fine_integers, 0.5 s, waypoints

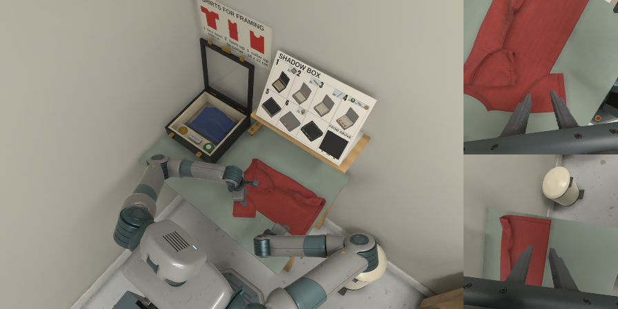R 466 -103 100, 57 -2 -82, -82 3 -57, 38. L 500 137 76, 9 -11 -99, -81 -59 -1, 43. Base. Camera 61 -284 1565, 35 36 -87, 61 -79 -9
46583,-10261,10005,-18491,19125,-5979,3771,50049,13710,7556,27426,-14017,2026,4325,0,0,0

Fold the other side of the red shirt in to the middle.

46593,-10284,9995,-18491,19124,-5975,3771,47543,13525,6238,24579,-19538,1152,4925,4,-7,-2
